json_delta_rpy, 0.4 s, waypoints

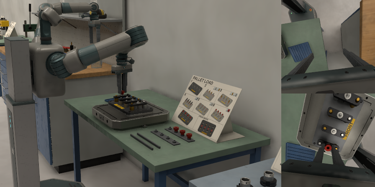R 474 -137 153, 0 0 -100, -98 -21 0, 29. L 541 469 393, 0 0 -100, 0 100 0, 128. Base. Camera -513 -2217 703, 46 86 -24, 88 -47 0

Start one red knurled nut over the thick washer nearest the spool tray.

{"right": {"position": {"x": -2.0, "y": -0.8, "z": 0.6}, "rotation": {"roll": -0.1, "pitch": 0.0, "yaw": 23.1}, "grip": 0.30}, "left": {"position": {"x": -0.6, "y": 0.1, "z": 0.0}, "rotation": {"roll": 0.0, "pitch": -0.1, "yaw": 0.0}}, "base": {"forward": 0.3, "left": 0.6, "turn_left": 0.0}}
